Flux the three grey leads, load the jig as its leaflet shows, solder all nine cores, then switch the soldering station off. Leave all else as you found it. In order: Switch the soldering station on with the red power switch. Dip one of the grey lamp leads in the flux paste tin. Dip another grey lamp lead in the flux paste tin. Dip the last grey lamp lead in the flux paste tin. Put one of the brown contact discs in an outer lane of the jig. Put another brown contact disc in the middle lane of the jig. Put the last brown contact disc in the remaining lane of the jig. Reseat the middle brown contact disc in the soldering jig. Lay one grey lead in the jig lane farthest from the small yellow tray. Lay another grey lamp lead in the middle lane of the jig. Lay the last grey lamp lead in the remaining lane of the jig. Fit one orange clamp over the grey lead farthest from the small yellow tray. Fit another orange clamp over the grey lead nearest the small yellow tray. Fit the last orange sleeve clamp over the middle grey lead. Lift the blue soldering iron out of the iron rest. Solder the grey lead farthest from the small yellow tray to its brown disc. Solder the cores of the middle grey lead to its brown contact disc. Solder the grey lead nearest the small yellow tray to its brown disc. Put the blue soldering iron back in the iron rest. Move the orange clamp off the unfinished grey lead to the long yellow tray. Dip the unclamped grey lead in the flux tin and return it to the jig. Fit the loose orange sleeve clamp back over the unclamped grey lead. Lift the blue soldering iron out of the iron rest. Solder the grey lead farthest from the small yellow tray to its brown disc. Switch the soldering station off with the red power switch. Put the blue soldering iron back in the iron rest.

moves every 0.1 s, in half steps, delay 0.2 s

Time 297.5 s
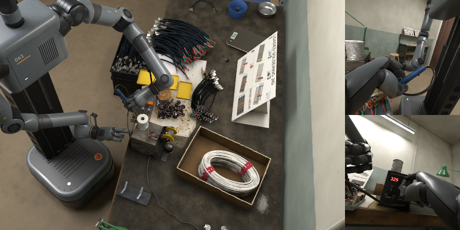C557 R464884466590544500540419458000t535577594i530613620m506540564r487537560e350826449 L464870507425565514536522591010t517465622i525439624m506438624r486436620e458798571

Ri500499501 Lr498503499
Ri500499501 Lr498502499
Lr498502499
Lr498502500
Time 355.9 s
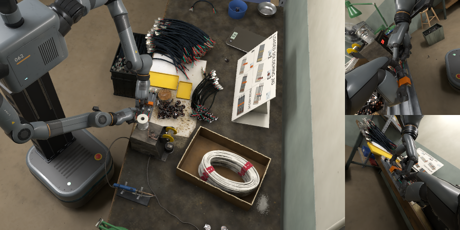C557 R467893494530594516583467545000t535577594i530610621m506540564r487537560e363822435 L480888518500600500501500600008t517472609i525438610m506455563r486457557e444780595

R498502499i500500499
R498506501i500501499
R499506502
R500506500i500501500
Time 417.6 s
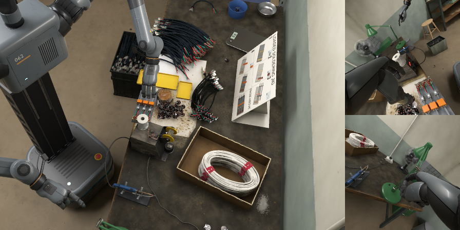C557 R418842369523596487584474453000t535577594i530610621m506540564r487537560e303769389 L489844504498600491510509599053t517492624i526421625m506423625r485423621e460740588

L496474403491510501500t500501499i500503499
L490486397491508501500t500496499i500505499m500502499
L487492393491508501500i500500499m500500499
L487494393489510501500t500495500i500501500m500501500
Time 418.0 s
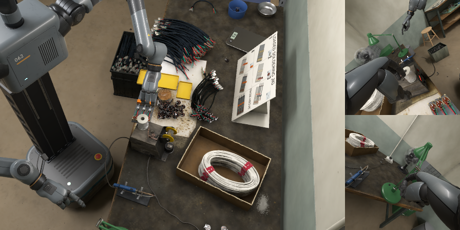C557 R418842369523596487584474453000t535577594i530610621m506540564r487537560e303769389 L489836482495599485517516597042t517486624i526428624m506427625r485426621e464756586

L486494395489510501500t500492499i500503500m500501500
L485496397492508500500t500499500i500499500m500499500
L486496395492508500500t500500501m500499500
L485498397491508501500
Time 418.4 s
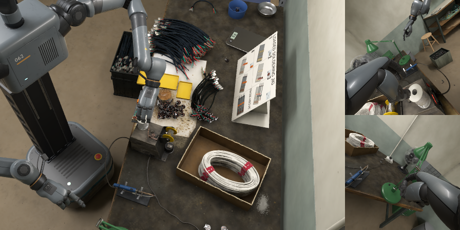C557 R418842369523596487584474453000t535577594i530610621m506540564r487537560e303769389 L486835459493598479524522595033t517478623i526430624m506428624r485426621e471774574

L485500397491508501500
L485506397492508500500
L485516399492506500500t500500499
L484528403494504500500
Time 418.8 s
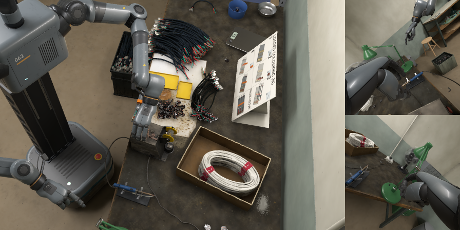C557 R418842369523596487584474453000t535577594i530610621m506540564r487537560e303769389 L482835437490596474529527592037t517480624i526427624m506427624r485426621e475786556

L484540407494504500500
L485552414
L486566423496502499500
L486574429
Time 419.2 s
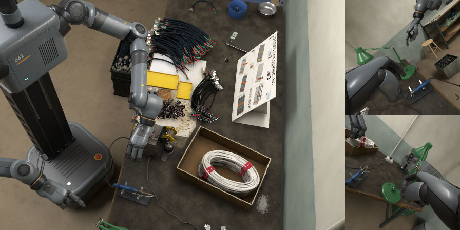C557 R418842369523596487584474453000t535577594i530610621m506540564r487537560e303769389 L479843417489595471532531589037t517480623i526427624m506427624r485426621e475794537

L486576435
L487570446
L492556458
L497536474
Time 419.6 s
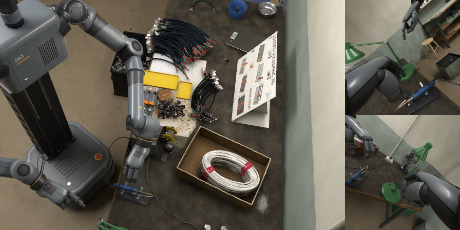C557 R418842369523596487584474453000t535577594i530610621m506540564r487537560e303769389 L475859402489595470533532589037t517480623i526427624m506427624r485426621e469800520

L499514491
hold
hold
hold
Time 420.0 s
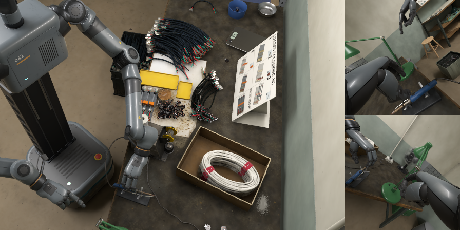C557 R418842369523596487584474453000t535577594i530610621m506540564r487537560e303769389 L474863399489595470533532589037t517480623i526427624m506427624r485426621e467801515

hold
hold
L503520505500496500500t500501500i500499500m500499500r500499500e500500500
L501540509500494500500
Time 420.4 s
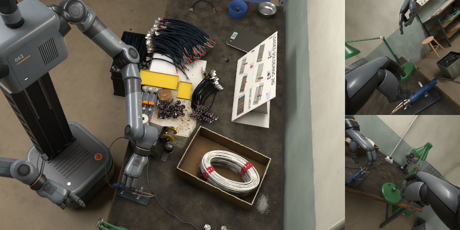C557 R418842369523596487584474453000t535577594i530610621m506540564r487537560e303769389 L475863399489595470533532589037t517480623i526427624m506427624r485426621e467801516

L500560508502492501500
L498568501500492500500m500499500
L497558495
L497542491
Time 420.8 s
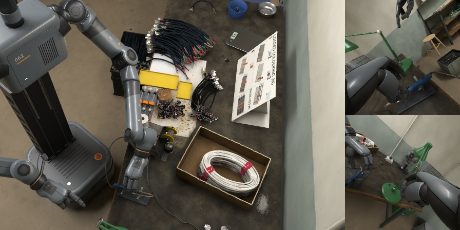C557 R418842369523596487584474453000t535577594i530610621m506540564r487537560e303769389 L475875400491595470528532591039t517481623i526426624m506426624r485425621e463804514

L497528491
L498520493
hold
hold
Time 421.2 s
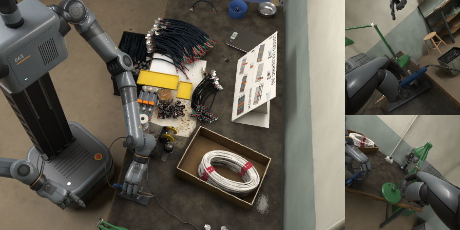C557 R418842369523596487584474453000t535577594i530610621m506540564r487537560e303769389 L474882398491595469527532591039t517481623i526426624m506425624r485425621e459805508

L502500501
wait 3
L498500499t500495500i500504500m500505500r500505500
hold
Lr500506500
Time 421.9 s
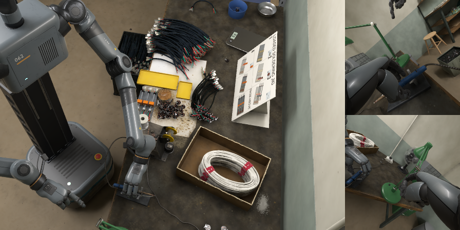C557 R418842369523596487584474453000t535577594i530610621m506540564r487537560e303769389 L474882398491595469527532591039t517481623i526426624m506425624r485426621e459805508

Lt500497500i500503500m500505500r500501500
L499500502t500497500i500503500
Lt500497500i500503500m500505500
Lt500497500i500503500m500505500
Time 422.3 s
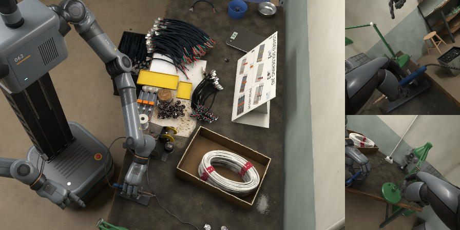C557 R418842369523596487584474453000t535577594i530610621m506540564r487537560e303769389 L474882398491595469528532591028t517476623i526431624m506432624r485430622e459805508

Lt500497500i500503500m500505500
Lt500497500i500503500m500499500
Lt500497500i500503500
Lt500497500i500503500
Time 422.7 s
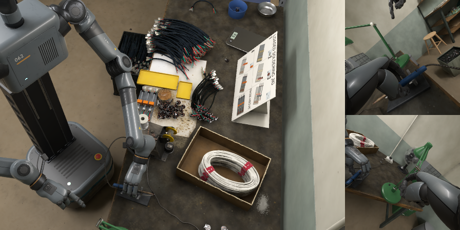C557 R418842369523596487584474453000t535577594i530610621m506540564r487537560e303769389 L474882398491595469527532591020t517472623i525434624m506436625r485429621e459805508

Lt500497500i500499500
Lt500501500i500499500m500501500r500501500
Lt501486496i499508498m500505499r500503499
Lt503472489i499517495m500509497r500505499
